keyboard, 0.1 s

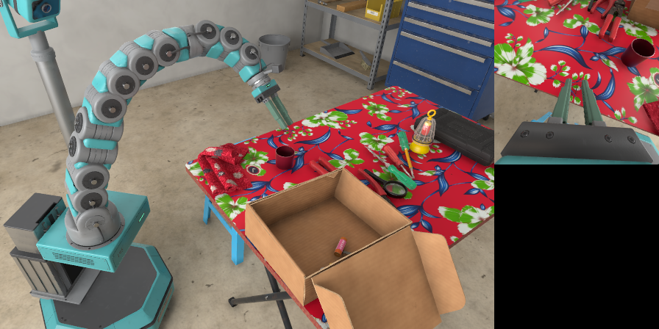R 120 600 972, 54 71 -46, -65 0 -76, 20. Camera 1372, 0 62 79, 100 0 0

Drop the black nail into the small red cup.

> a1 f2
